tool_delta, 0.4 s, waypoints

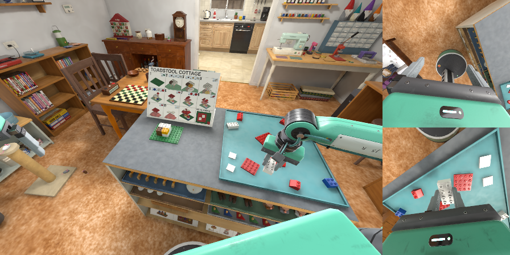R 305 468 292, 0 100 1, -84 0 55, 31. L -449 295 189, 0 100 -1, 81 0 58, 110. Base. Camera 560, 0 68 73, 100 0 0

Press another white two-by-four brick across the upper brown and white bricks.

R510641489500501490469 L501500501500500500500 B500500500
